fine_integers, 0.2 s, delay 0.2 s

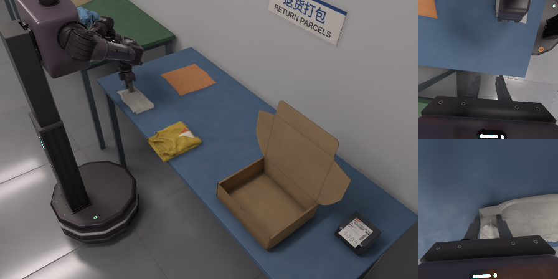R 384 117 814, 0 -3 -100, 1 -100 3, 37. L 411 304 928, 9 -6 -99, -100 -1 -9, 33. Base. Camera -287 -1461 2042, 45 55 -70, 80 -61 4
38399,11694,81388,31080,103,29,3662,41120,30366,92763,-22077,21984,-1634,3337,0,0,0

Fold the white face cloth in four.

38410,11220,81665,31057,99,26,3675,41136,30377,92750,-22082,21987,-1640,3337,3,2,2
